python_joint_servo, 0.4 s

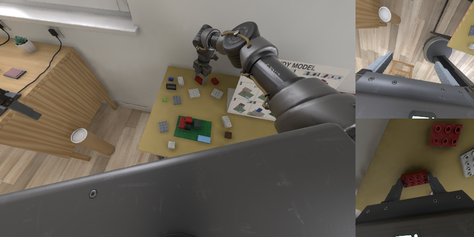R joints 85 9 -131 34 -59 30 8, 678 -284 20, -1 0 -100, -89 -46 1, 63. L joints 147 59 -130 128 -83 29 132, 383 406 321, 0 0 -100, -33 -94 0, 110. Torso joints 750. Camera 113 -13 626, 45 -10 -89, -21 -98 0
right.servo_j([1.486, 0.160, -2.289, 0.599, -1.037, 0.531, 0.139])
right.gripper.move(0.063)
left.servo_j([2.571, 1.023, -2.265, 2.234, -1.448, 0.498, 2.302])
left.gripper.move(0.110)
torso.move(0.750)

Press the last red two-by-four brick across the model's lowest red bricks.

right.servo_j([1.559, 0.283, -2.110, 0.891, -1.124, 0.317, 0.302])
right.gripper.move(0.048)
left.servo_j([2.573, 1.024, -2.264, 2.237, -1.448, 0.498, 2.305])
